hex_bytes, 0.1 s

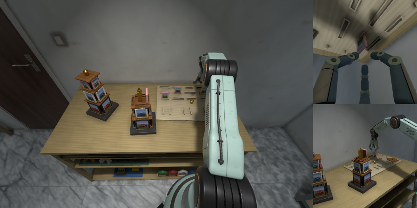R 370 627 800, 29 90 33, -9 -31 95, 31, tips 0 -24 147, 21 12 147, -20 12 146. Base. Head -34 47. Camera 764, 0 74 68, 100 0 0

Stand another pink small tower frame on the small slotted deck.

7DC8028A08007FF810C80800800800800800800800800800800800800800800
